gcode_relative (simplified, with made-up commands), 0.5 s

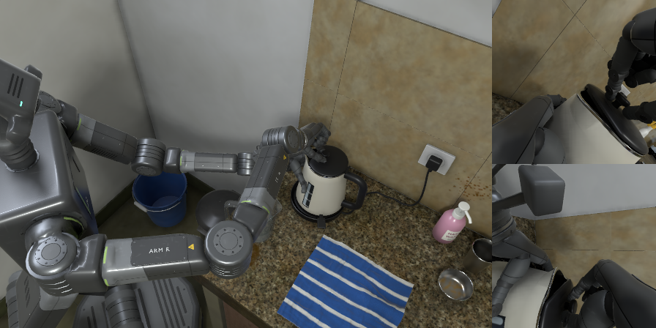R 704 -76 229, 58 -33 -74, 49 87 0, 9, tips 15 26 125, 16 56 127, 6 44 74, -10 40 66, -21 39 60. L 711 -85 134, 52 -83 -17, -85 -53 0, 96, tips 16 37 106, 21 -116 118, 4 -116 119, -13 -117 116, -28 -110 98. Camera 227 -681 1139, 23 57 -79, 92 -39 -1

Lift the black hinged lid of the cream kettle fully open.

T1 G91 G1 X-0.1 Y-0.2 Z0.0 A0.0 B0.0 C0.0 S0.0
T1 M100 (thumb) 0.9 14.4 -4.2
T1 M100 (index) 1.9 -11.0 -5.7
T1 M100 (middle) 0.1 0.1 -5.9
T1 M100 (ring) 0.1 -0.1 -5.8
T1 M100 (little) 1.3 0.0 -5.9
T2 G91 G1 X-0.1 Y-0.2 Z0.0
T2 M100 (thumb) -0.7 -5.1 3.7
T2 M100 (index) 0.1 0.4 0.5
T2 M100 (middle) 0.0 0.3 -0.2
T2 M100 (ring) 0.5 -0.7 -0.5
T2 M100 (little) 0.0 -0.3 0.1
